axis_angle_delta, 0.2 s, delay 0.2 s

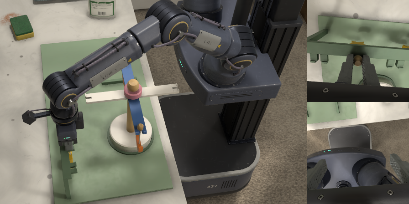R 263 -105 331, 0 0 -100, 0 -100 0, 110. L 588 425 147, 0 0 -100, 2 -100 0, 15. Camera 556 1132 1216, -16 -60 -78, -98 18 7

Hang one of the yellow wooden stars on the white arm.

right position: 0.0 0.0 0.0; rotation: 0.38 -0.93 -0.02 0.1
left position: -0.1 0.1 0.5; rotation: 0.57 -0.82 -0.03 0.1; gripper: 0.0
